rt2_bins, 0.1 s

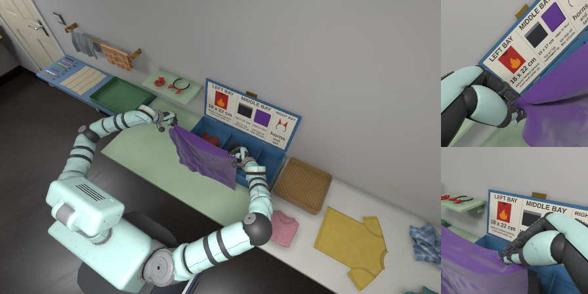R 560 -168 442, -3 72 -70, 98 17 14, 0, tips 12 38 105, 18 40 105, 3 37 105. L 559 163 443, 10 -10 -99, -99 9 -11, 0, tips 10 -39 102, 18 -42 104, 2 -44 104. Base. Camera 20 -422 1385, 48 28 -83, 51 -86 1

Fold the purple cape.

0 128 128 128 128 128 128 255 128 128 128 128 128 128 128 128 128 128 128 128 128 128 128 255 128 128 128 128 128 128 128 128 128 128 128 128
